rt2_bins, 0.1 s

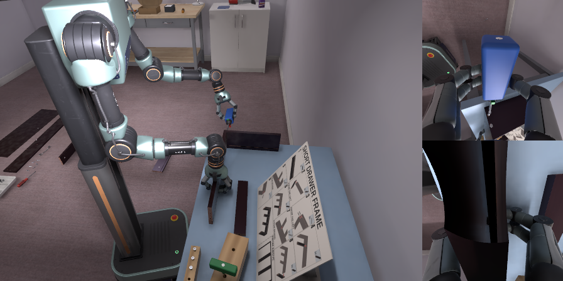R 379 -231 859, 0 0 -100, 95 -32 0, 9, tips 0 -14 128, 12 12 130, -12 12 130. L 538 251 891, 26 -34 -90, 89 -27 36, 35, tips 0 29 146, 12 -23 144, -12 -23 144. Base. Camera 269 -948 1693, 10 78 -62, 99 -17 -4

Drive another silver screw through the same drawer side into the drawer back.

0 128 128 128 128 128 128 255 128 128 128 128 128 128 128 128 128 128 127 127 128 128 128 215 128 128 128 128 128 128 128 128 128 128 128 128
